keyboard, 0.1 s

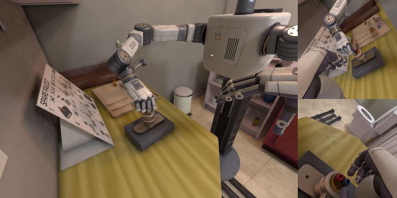R -31 340 437, 4 100 -6, 68 -7 -73, 12, tips 18 28 106, 17 66 108, 6 43 73, -10 41 63, -21 39 59. L 210 197 237, -22 95 22, 68 31 -67, 96, tips 15 12 123, 21 -106 124, 4 -106 125, -13 -107 122, -28 -104 102. Base. Camera 1314, -3 54 84, 100 6 0

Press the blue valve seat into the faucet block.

R> r4 l1
